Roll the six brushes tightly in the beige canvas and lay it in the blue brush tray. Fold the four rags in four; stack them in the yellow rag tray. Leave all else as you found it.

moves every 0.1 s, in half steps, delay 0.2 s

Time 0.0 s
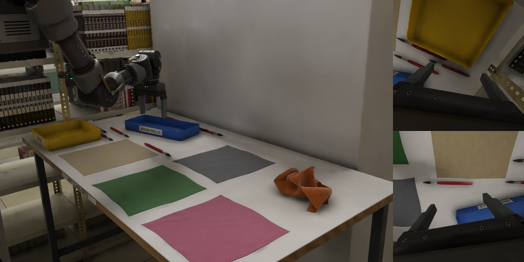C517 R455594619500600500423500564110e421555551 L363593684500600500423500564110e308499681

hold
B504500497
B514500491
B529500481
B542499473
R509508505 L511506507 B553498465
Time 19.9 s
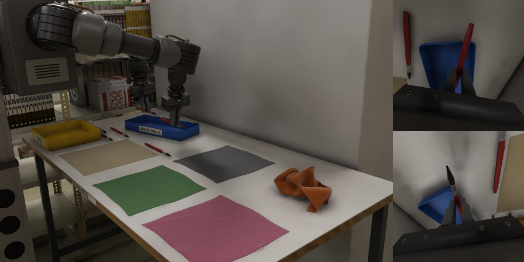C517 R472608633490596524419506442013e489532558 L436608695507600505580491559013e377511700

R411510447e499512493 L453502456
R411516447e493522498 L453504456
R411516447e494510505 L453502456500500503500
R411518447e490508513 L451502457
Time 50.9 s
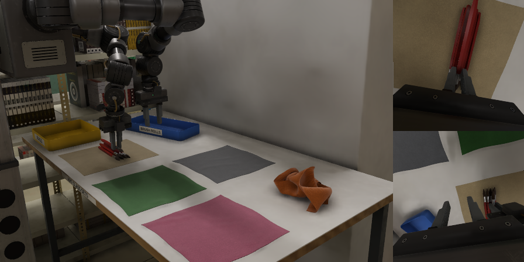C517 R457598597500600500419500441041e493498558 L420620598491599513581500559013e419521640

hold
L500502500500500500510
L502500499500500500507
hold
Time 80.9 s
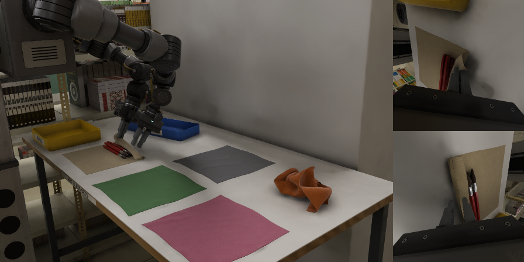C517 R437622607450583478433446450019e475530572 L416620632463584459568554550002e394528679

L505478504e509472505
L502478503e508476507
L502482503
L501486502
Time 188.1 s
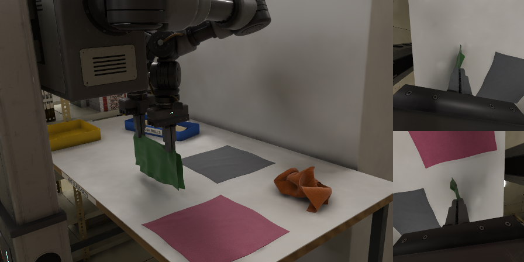C517 R478593511500600500419500442002e532499502 L452593547500600500581500558002e458498602

hold
hold
hold
hold
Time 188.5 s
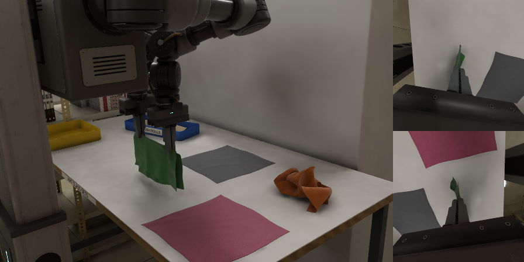C517 R478593511500600500419500442002e532499502 L452593547500600500581500558002e458498602

hold
hold
hold
hold
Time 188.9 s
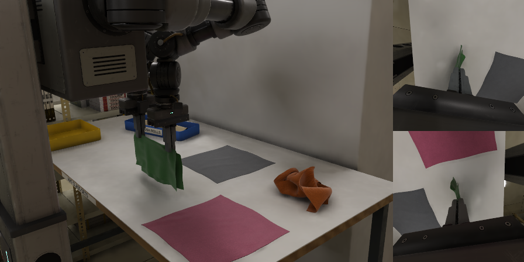C517 R478593511500600500419500442002e532499502 L452593547500600500581500558002e458498602

hold
hold
hold
hold
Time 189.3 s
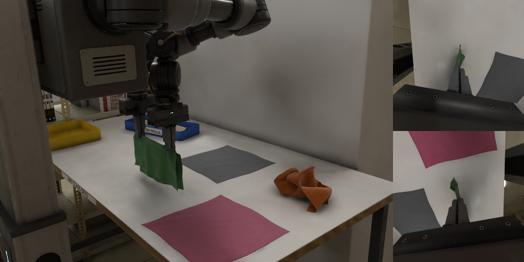C517 R478593511500600500419500442002e532499502 L452593547500600500581500558002e458498602

hold
hold
hold
hold
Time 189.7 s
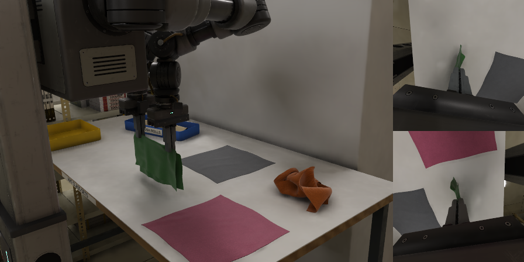C517 R478593511500600500419500442002e532499502 L452593547500600500581500558002e458498602

hold
hold
hold
R505512504498500504500 L505512504497500502500
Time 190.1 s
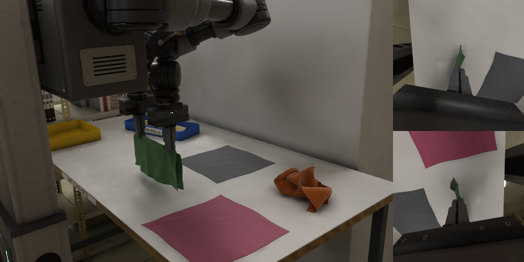C517 R478593511500600500419500442002e532499502 L452593547500600500581500558002e458498602

R512524509495500506500 L512526509495500506500
R522534516491500512500 L522534516491500512500
R530534522491500515500 L530532522490500513500
R538534526489500516500 L535534526488498514500
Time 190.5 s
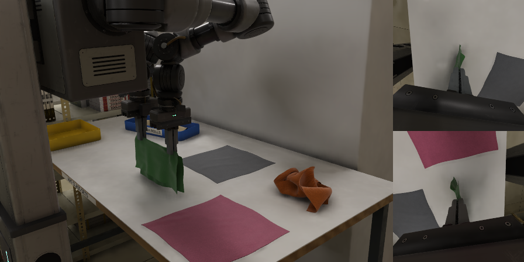C517 R479596512497600498419496442002e534501501 L453596548497600498581504558002e455500604

R538534526488500517500 L538534529488500517500
R538538529488500517500 L539538528488500517500
R538542529488500517500 L538540529488500517500
R538544529489500516500 L539544528488500514500
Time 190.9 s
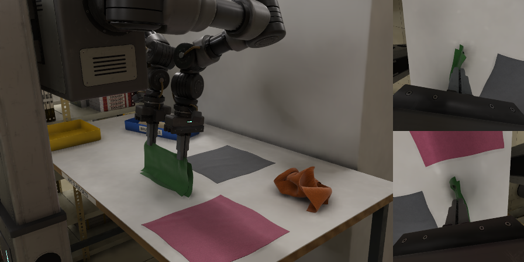C517 R487603517486598490420483442002e540507494 L460603553486598490580517557002e449504608

R539546528489500516500 L540546529488500514500
R536546527489500516500 L536548527489500516500
R535546526488500517500 L535546526489500516500
R531544524489500516500 L531544524489500516500
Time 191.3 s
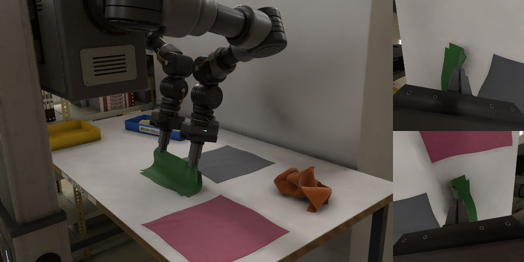C517 R494612522475595482423469444002e541512492 L468612559475595482578531555002e450509607

R530540522489502516500 L530540522489500516500
R525534519490500513500 L525534519489500516500
R522528516491500512500 L522528516491500512500
R517520512493500508500 L517520512493500508500
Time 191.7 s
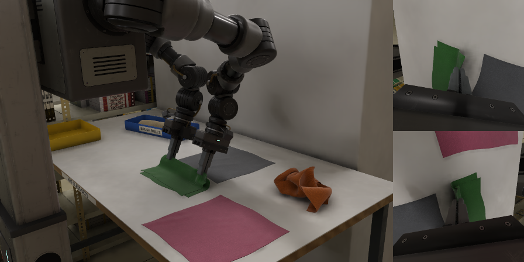C517 R500620527464590475427456448002e535519495 L474621564465590475573543552002e456515600

R513514510496500505500 L512514509496500505500
L506506505
hold
hold
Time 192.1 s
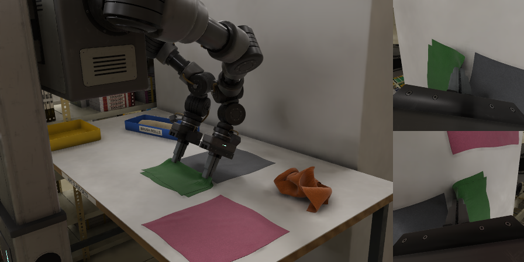C517 R503624529460587471430450449002e527523500 L477624566460587471571550550002e461520593

hold
R500500500498500501513 L500498500500500500513
R500498500498500501524 L500498500500500500524
R503496500 L501496502
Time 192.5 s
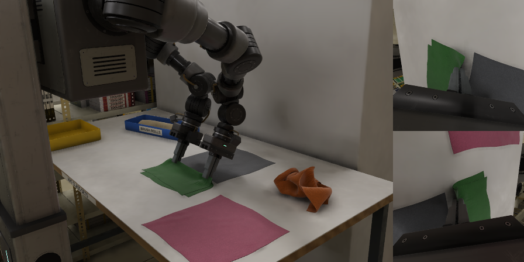C517 R504624529459587471430450449002e526523501 L477624566460587471571550550002e461520593

R505496504500500500522 L505496504500500500524
R513496510502500499500 L515496509502500499500
R521496517504500495500 L521498514503500498500
R529494521507500489500 L528494519507500492500
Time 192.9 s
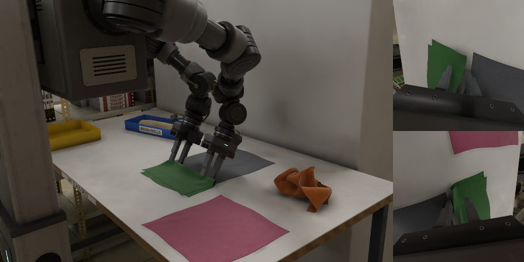C517 R504624530459586471430450449030e526523501 L478624567460587471571550550030e462519593

R530488522509500485500 L530488522509500485500
R528476519514500479500 L527474522514500479500
R522464516517500477500e554448476 L521462517519500475503
R519462508515500481500 L512460503514508476500
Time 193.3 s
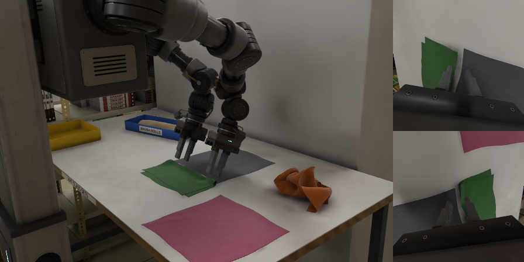C517 R510622534466591475427457447030e526521502 L484622570466591475574542552030e462518593

R516468501510500487504 L505460491508516481506
R519472495507500492500 L500458480502526483500
R522470493507500492506 L499454476504532482504
R525468493507500492500 L498454468502538480500
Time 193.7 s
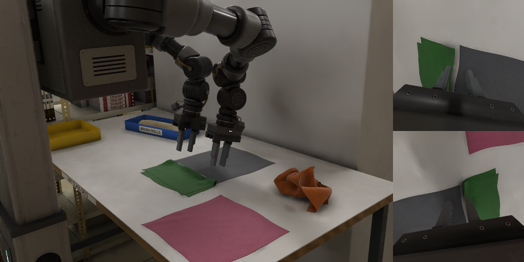C517 R513616535477596483422472444030e535513497 L486614571478596485582526550036e458510600

R522466493505500491500 L497458464504538482500
R524466492505498491500 L495470468502538486500
R525468490505498491505 L496480472501540492500
R528470491507498492500 L496490478501542494500
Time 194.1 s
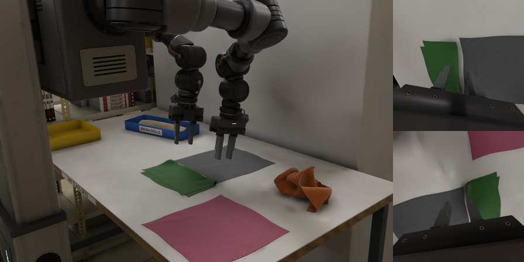C517 R518609534483598487421479443036e541507494 L485606565488599492595514528040e456502603

R528470491507500492500 L497490477501544494503
R530470490507500492500 L496492475499542496500
R530472490505500494500 L496492472499542496500
R531472488504500495500 L495494471499542496500
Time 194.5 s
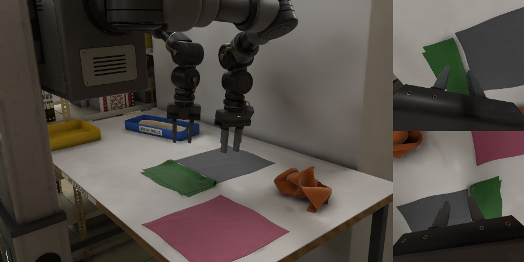C517 R523603532489599492420486441041e546501489 L485603560491599495600509500040e458499601

R533474487504500495503 L495494471501542494500
R533476487504500495500 L495496471501542494500
R533478487502500496500 L495496471501542494500
R533478487502500496500 L495496471499542496500
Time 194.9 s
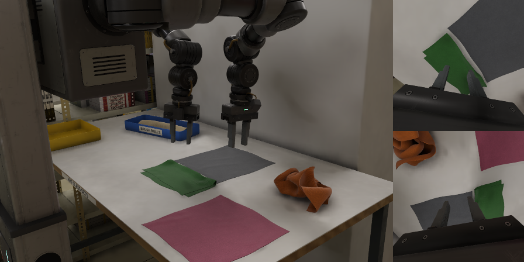C517 R530598530493600495420491441044e550496485 L484602554493600497596506472043e462498598

R533476487504500495500e517470479 L495494471499542496503
R533476487504500495500 L495494471501542494500
R532478485504500495500 L497496470501542494500
R535478486504500495503 L495496471501542494500
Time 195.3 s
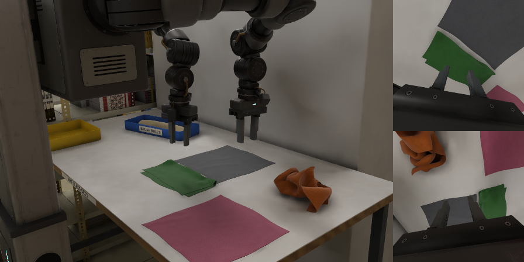C517 R536593527496600497420495441044e553492480 L483601549496600499584503445046e465497595

R533478487504500495500 L495496471499540496500
R525482490 L497496477499532496500e513492485
R518486494503500498500 L497498482500524497500
R509492495502500499500 L498498491
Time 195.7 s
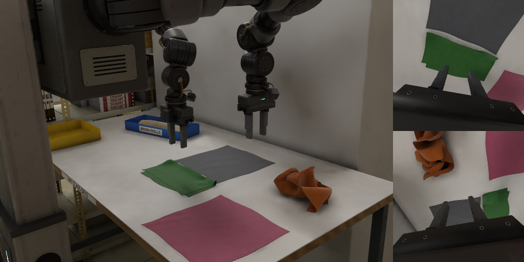C517 R543589525499600499420499441047e556487476 L482601543499600500565501424046e468496591

L499498498500504500500
hold
hold
hold
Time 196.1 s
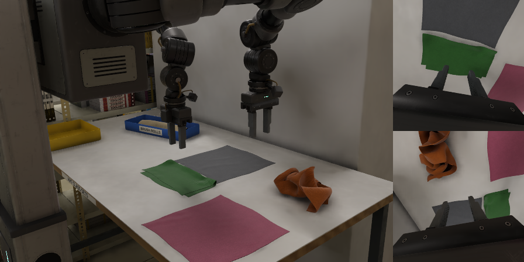C517 R545588524500600500420500441047e557486473 L482600541500600500559500419046e470495589

L499520498
L499540498
L496564498
L497574500
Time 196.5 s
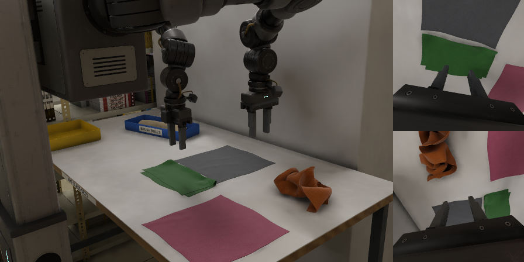C517 R544588524500600500419500441047e557486473 L482602541500600500559500420046e470496590

L496582498e486582498
L496580498e478584502
L496566498
L497548500
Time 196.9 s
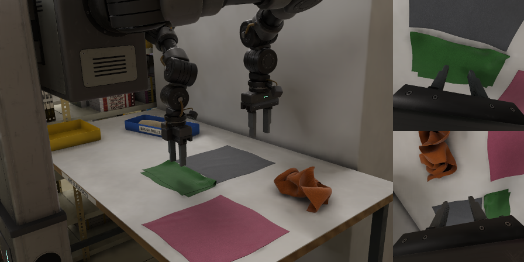C517 R545588524500600500419500441047e557486473 L481617541500600500559500420046e469509589

L498528501
L500518500
L500512500
L500512500
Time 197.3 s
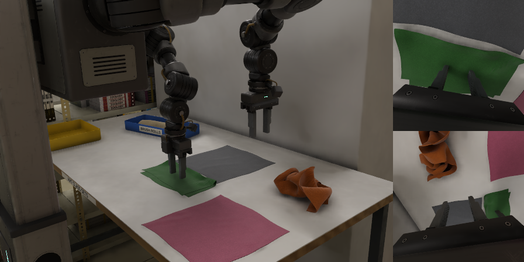C517 R545588524500600500419500441047e557486473 L481626541500600500559500419046e466519588

L500508500
hold
L500504500500500500495
hold
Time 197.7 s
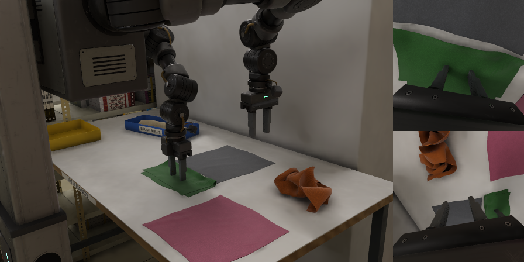C517 R544588524500600500419500441047e557486473 L481627541500600500559500420046e466520588

hold
L498504501500500500497
hold
hold
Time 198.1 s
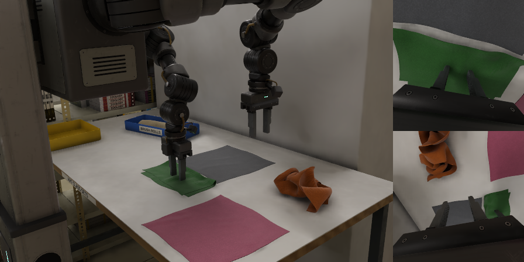C517 R544588524500600500419500441047e557486473 L481627541500600500559500420039e466520588

L500504500500500500496
hold
L500504500500500500495
hold
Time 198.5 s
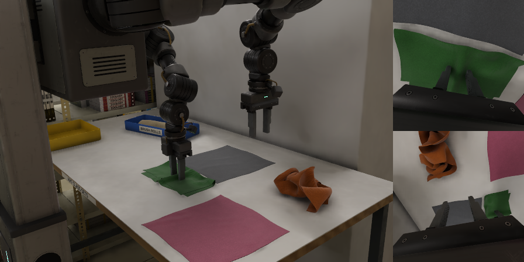C517 R544588524500600500419500441047e557486473 L481627541500600500559500420035e466520588

L498504501500500500497
hold
L498504501500500500495
hold
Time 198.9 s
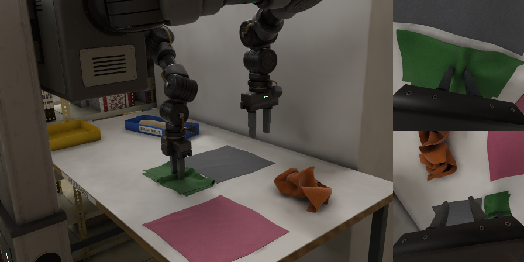C517 R544588524500600500419500441047e557486473 L481627541501600500559500420027e466520588

L500504500500500500495
hold
L500504500500500500495
hold
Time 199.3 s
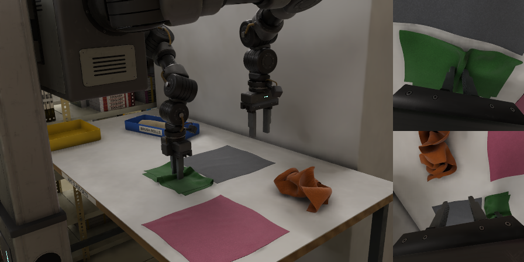C517 R544588524500600500419500441047e557486473 L481627541501600500559500420018e466520588

L500504500498500501497
hold
hold
hold
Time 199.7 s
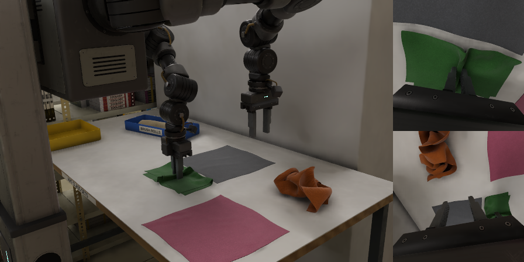C517 R544588524500600500419500441047e557486473 L481627541500600500559500420012e466520588

L498504501500500500496
hold
hold
hold
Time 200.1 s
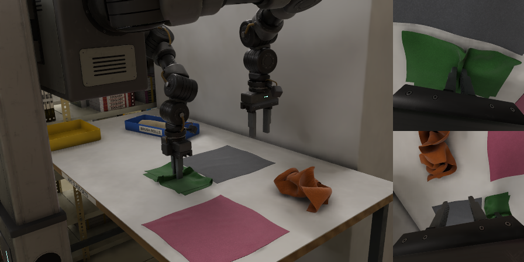C517 R544588524500600500419500441047e557486473 L481627541500600500559500420010e465520588

L500504500500500500497
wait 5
L500494500
L500480500
L500464500
L500454500
L500448500
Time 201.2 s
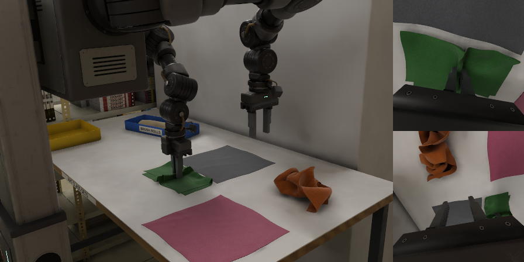C517 R545588524500600500419500441047e557486473 L481626541500600500559500420010e466519588

L498448501
L498448501e510452503
L496450501e508456501
L497450500
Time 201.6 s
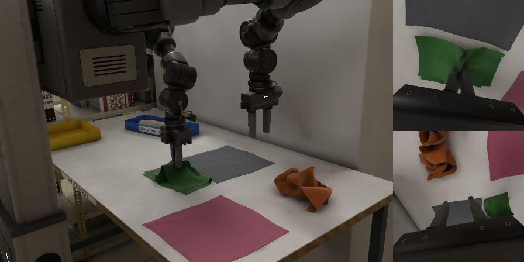C517 R544588524500600500419500441047e557486473 L481616541501600500559499420010e466512590

L496450501
L494448502
L490450503
L491450505
